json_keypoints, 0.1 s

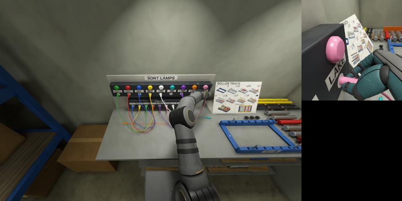R 678 -273 228, 76 -4 -65, -6 -100 -1, 1, tips 12 32 103, 13 52 105, 6 38 52. Base. Head 0 42. Camera 21 158 741, 75 0 -66, 0 -100 0
{"arm": {"points": [587.0, -268.0, 305.9, 679.1, -263.0, 228.5, 677.8, -283.7, 228.3], "thumb": [11.7, 31.5, 103.2], "index": [12.9, 51.7, 105.5], "middle": [5.7, 37.9, 52.3]}, "base": [0.0, 0.0, 0.000], "head": [0.001, 0.725]}

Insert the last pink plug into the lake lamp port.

{"arm": {"points": [589.2, -266.1, 305.7, 681.7, -260.7, 228.7, 680.6, -280.6, 228.6], "thumb": [12.7, 35.5, 101.7], "index": [13.8, 46.8, 104.0], "middle": [5.7, 38.0, 52.2]}, "base": [-0.1, 0.0, 0.000]}
